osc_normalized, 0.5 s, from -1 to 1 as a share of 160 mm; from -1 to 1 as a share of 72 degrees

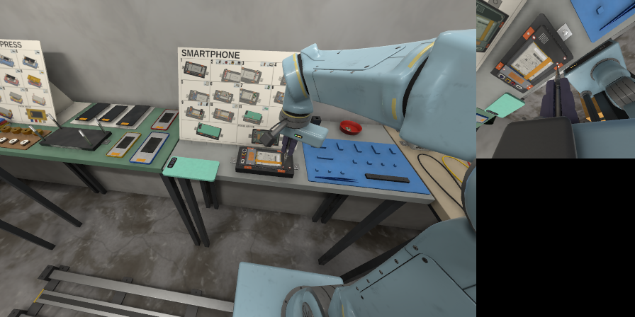R 386 116 101, 1 -1 -100, -45 -89 1, 7. Base. Head 8 46. Camera 20 196 426, 69 10 -72, 14 -99 0

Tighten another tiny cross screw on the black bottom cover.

[-0.018, 0.000, 0.001, -0.001, 0.006, 0.726, 0.99, 0.000, 0.000, 0.000, 0.000, 0.000]
